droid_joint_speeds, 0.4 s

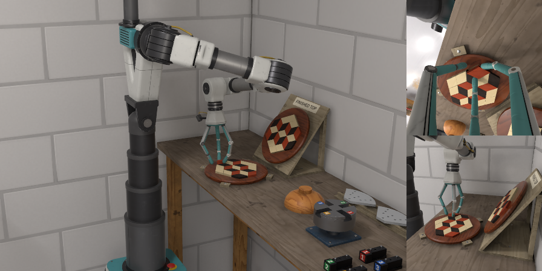R joints 75 26 -108 116 -113 85 -85, 298 -59 834, 0 -16 -99, 100 1 -1, 39, tips 0 -28 199, 21 14 199, -20 14 198. Torso joints 440. Base. Camera -618 -1912 1596, 40 87 -30, 91 -42 0

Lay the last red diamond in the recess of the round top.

[0.04, 0.01, 0.03, 0.04, 0.05, 0.04, 0.01, 0.77, 0.000, 0.000, 0.000, 0.009, 0.000, 0.000, -0.006, 0.002, 0.001, 0.000, 0.000, 0.000, 0.000]
